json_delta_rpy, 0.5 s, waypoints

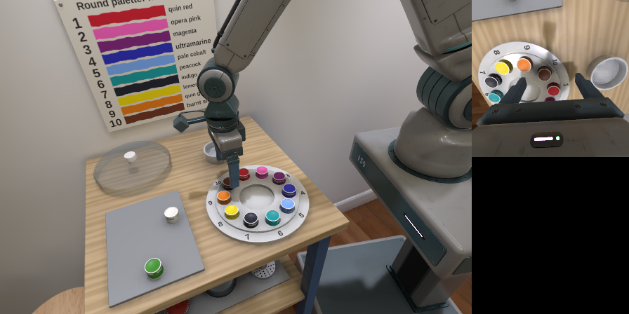R 503 -88 882, 1 0 -100, 19 -98 0, 96. Base. Camera 531 412 1317, -8 -78 -63, -99 15 -6

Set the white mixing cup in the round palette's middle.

{"arm": {"position": {"x": 6.3, "y": -126.4, "z": -6.2}, "rotation": {"roll": -0.2, "pitch": 0.4, "yaw": -11.2}}}
